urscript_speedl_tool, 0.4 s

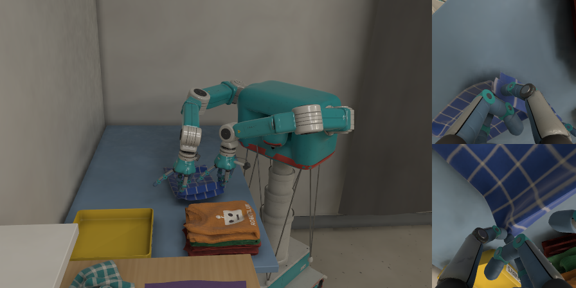R -105 709 1260, -16 99 -4, 31 1 -95, 0, tips 0 -4 121, -17 0 79, 0 9 123, -98 0 106. L 50 710 1310, -12 99 -4, 31 -1 -95, 0, tips 0 3 120, -17 0 79, 0 -10 124, -98 0 106. Base. Camera 786, 2 38 92, 100 -4 0

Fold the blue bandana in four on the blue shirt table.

speedl(in_tool([-0.025, -0.052, -0.113, -0.01, -0.02, 0.25]), a=5) # right
rq_move(255) # right
set_thumb([0.000, 0.000, 0.000]) # right
set_index([0.000, 0.000, 0.000]) # right
set_middle([0.000, 0.000, 0.000]) # right
set_ring([0.000, 0.000, 0.000]) # right
speedl(in_tool([-0.027, -0.009, -0.118, 0.02, -0.01, 0.25]), a=5) # left
rq_move(255) # left
set_thumb([0.000, 0.000, 0.000]) # left
set_index([0.000, 0.000, 0.000]) # left
set_middle([0.000, 0.000, 0.000]) # left
set_ring([0.000, 0.000, 0.000]) # left
set_base([0.000, 0.000, 0.000])
